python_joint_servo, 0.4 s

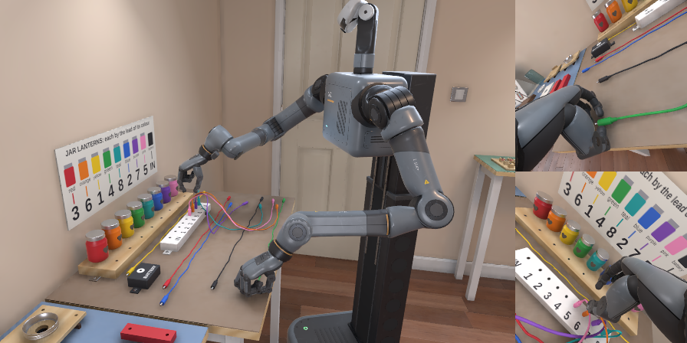R joints 35 41 -51 102 16 -76 71, 619 -143 136, 4 -1 -100, 98 -19 4, 14, tips 24 25 123, 25 67 124, 6 44 75, -13 40 66. L joints -18 32 -13 111 12 -50 24, 455 328 -1, 1 0 -100, -100 -2 -1, 7, tips 17 -30 108, 25 -63 109, 6 -44 75, -13 -40 67. Torso joints 732. Base. Camera 597 1139 617, -17 -93 -31, -98 17 1
right.servo_j([0.613, 0.716, -0.899, 1.782, 0.279, -1.329, 1.235])
right.gripper.move(0.014)
right.move_thumb(0.024, 0.025, 0.123)
right.move_index(0.025, 0.067, 0.124)
right.move_middle(0.006, 0.044, 0.075)
right.move_ring(-0.013, 0.040, 0.066)
left.servo_j([-0.316, 0.560, -0.228, 1.945, 0.204, -0.869, 0.415])
left.gripper.move(0.007)
left.move_thumb(0.017, -0.030, 0.108)
left.move_index(0.025, -0.063, 0.109)
left.move_middle(0.006, -0.044, 0.075)
left.move_ring(-0.013, -0.040, 0.067)
torso.move(0.732)
base.move(0.000, 0.000, 0.000)

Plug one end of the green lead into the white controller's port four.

right.servo_j([0.614, 0.716, -0.899, 1.783, 0.279, -1.330, 1.235])
right.move_thumb(0.024, 0.026, 0.123)
left.servo_j([-0.317, 0.560, -0.229, 1.946, 0.202, -0.872, 0.417])
left.gripper.move(0.000)
left.move_thumb(0.017, -0.032, 0.108)
left.move_index(0.025, -0.056, 0.109)
left.move_ring(-0.013, -0.040, 0.066)
